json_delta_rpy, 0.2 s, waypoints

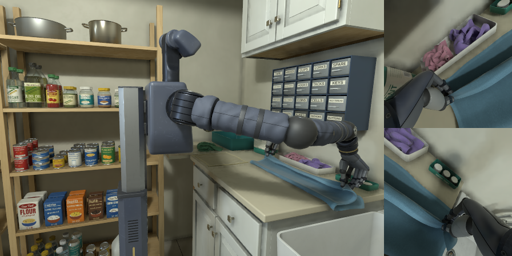R 687 -280 960, -24 -1 -97, 97 6 -24, 0, tips 15 38 126, 21 51 126, 4 51 125, -12 47 122, -28 48 109. L 668 188 960, -23 -2 -97, -97 -5 23, 0, tips 15 -38 125, 21 -53 126, 4 -52 125, -12 -47 122, -28 -49 109. Base. Camera -107 -914 1286, 26 96 -13, 97 -26 1

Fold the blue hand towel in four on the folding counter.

{"right": {"position": {"x": 9.1, "y": 0.7, "z": -13.2}, "rotation": {"roll": 0.0, "pitch": 0.0, "yaw": -0.1}, "thumb": {"thumb_x": 4.1, "thumb_y": 37.0, "thumb_z": -17.7}, "index": {"index_x": -2.3, "index_y": -20.8, "index_z": -9.0}, "middle": {"middle_x": 0.4, "middle_y": -8.8, "middle_z": -4.6}, "ring": {"ring_x": 0.0, "ring_y": -0.1, "ring_z": 0.0}, "little": {"little_x": 0.2, "little_y": 0.7, "little_z": 0.0}}, "left": {"position": {"x": 8.9, "y": 0.8, "z": -13.2}, "rotation": {"roll": 0.3, "pitch": 0.7, "yaw": 0.0}, "thumb": {"thumb_x": 4.3, "thumb_y": -34.5, "thumb_z": -17.0}, "index": {"index_x": -1.1, "index_y": 19.1, "index_z": -8.2}, "middle": {"middle_x": 0.4, "middle_y": 8.4, "middle_z": -4.3}, "ring": {"ring_x": 0.0, "ring_y": 0.1, "ring_z": 0.0}, "little": {"little_x": 0.1, "little_y": -0.5, "little_z": 0.5}}}
